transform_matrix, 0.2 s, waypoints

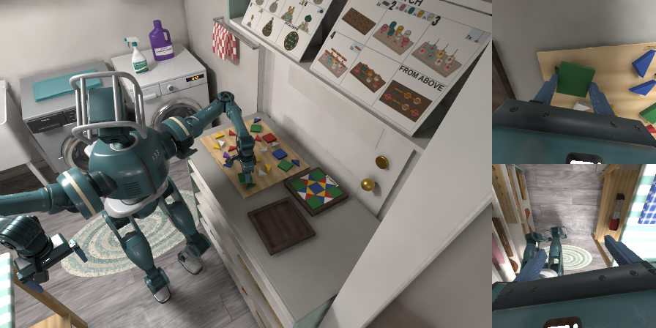R 307 -369 314, 0 0 -100, 0 -100 0, 110. L 260 403 66, -1 0 -100, -85 53 0, 59. Base. Camera 912 -261 1099, -49 50 -72, 71 70 0
right matrix: 1.000 0.000 0.000 0.307 0.000 -1.000 -0.002 -0.369 0.000 0.002 -1.000 0.314; gripper: 0.110
left matrix: -0.534 -0.845 -0.006 0.260 -0.845 0.534 -0.003 0.403 0.005 0.003 -1.000 0.066; gripper: 0.059
base: 0.000 0.000 0.000

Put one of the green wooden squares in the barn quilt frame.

right matrix: 1.000 0.001 0.000 0.307 0.001 -1.000 -0.001 -0.369 0.000 0.001 -1.000 0.313
left matrix: -0.480 -0.877 -0.006 0.359 -0.877 0.480 -0.001 0.398 0.004 0.005 -1.000 0.070; gripper: 0.057
base: 0.000 0.000 -0.001
